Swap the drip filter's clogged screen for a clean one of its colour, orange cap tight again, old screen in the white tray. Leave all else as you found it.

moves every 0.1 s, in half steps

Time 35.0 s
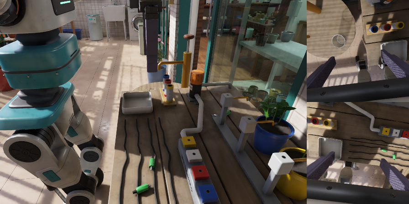C531 R496547376500600500509500400128e468490307 L494557458500600500509500400128e459495525

R500500500500500500460
R507502507500518500460 L500496518
R518504518500546500460 L500488544
R529508532500574500500 L502480570
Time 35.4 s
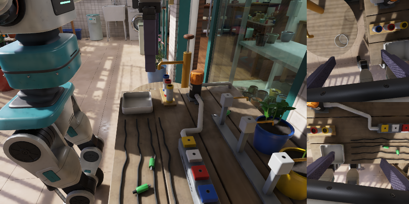C531 R499548379500600500485500401117e470489309 L494555465500600500509500400128e457495528

R536510541500594500500 L502474588
R538510545500606500465e526484546 L502476584
R540510545500610498500e525480550 L502482566
R542510544500610498500e523484550 L502490540
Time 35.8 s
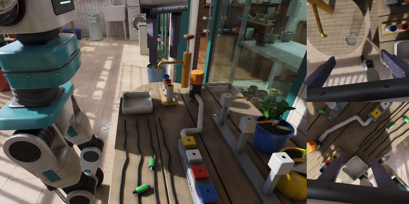C531 R507550389500600499419499441072e476486319 L495551481500600500509500400128e447495537

R540512545500610498500e523490550
R540512545500610498500e521490550
R540512545502610498500e519492551 L500500500
R540512543502610498500e517494551
